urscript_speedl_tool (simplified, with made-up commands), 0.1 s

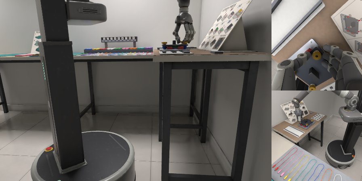R 322 -7 1289, 0 100 0, 66 -1 -75, 39, tips 0 -32 176, 30 29 178, 0 30 178, -30 29 178. Base. Camera 909, -1 26 97, 100 2 0

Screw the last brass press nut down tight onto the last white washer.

speedl(in_tool([-0.004, -0.001, -0.007, -0.01, 0.00, -2.05]), a=5)
rq_move(191)
set_thumb([0.000, 0.000, 0.000])
set_index([0.000, 0.000, 0.000])
set_middle([0.000, 0.000, 0.000])
set_ring([0.000, 0.000, 0.000])
set_base([0.000, 0.000, 0.00])
